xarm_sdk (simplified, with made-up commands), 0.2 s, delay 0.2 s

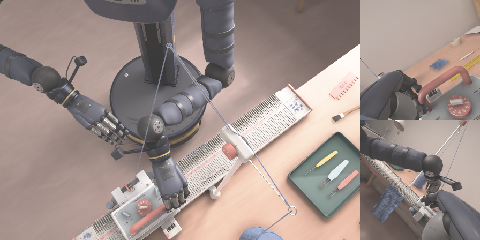R 413 -9 877, 18 39 -91, 39 82 42, 96, tips 15 -12 123, 21 106 124, 4 106 125, -12 107 122, -28 104 102. L 604 192 858, 44 11 -89, -71 -56 -42, 5, tips 17 -35 123, 22 -63 126, 4 -47 120, -12 -54 122, -28 -56 109. Camera 673 252 1721, -35 -7 -94, -16 99 -2
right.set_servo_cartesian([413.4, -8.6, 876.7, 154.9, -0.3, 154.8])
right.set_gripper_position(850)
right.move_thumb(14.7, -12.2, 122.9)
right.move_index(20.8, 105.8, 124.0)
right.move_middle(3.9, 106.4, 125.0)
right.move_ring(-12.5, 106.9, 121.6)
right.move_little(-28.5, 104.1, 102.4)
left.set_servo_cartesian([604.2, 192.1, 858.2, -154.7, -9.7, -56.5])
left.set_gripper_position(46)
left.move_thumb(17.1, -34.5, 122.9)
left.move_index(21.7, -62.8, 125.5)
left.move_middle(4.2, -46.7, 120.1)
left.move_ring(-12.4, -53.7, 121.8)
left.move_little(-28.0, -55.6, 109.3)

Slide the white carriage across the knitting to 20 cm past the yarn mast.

right.set_servo_cartesian([413.8, -8.2, 876.4, 155.0, -0.3, 154.8])
right.move_thumb(15.1, -11.3, 122.7)
right.move_index(20.7, 105.5, 123.9)
right.move_middle(4.0, 106.4, 124.9)
right.move_ring(-12.5, 106.2, 121.4)
right.move_little(-28.1, 103.8, 102.7)
left.set_servo_cartesian([606.9, 195.4, 861.1, -153.9, -9.8, -56.5])
left.set_gripper_position(105)
left.move_thumb(17.9, -30.2, 122.7)
left.move_index(25.0, -66.3, 125.0)
left.move_middle(4.3, -50.9, 120.5)
left.move_ring(-12.4, -57.9, 121.8)
left.move_little(-28.0, -59.7, 109.3)
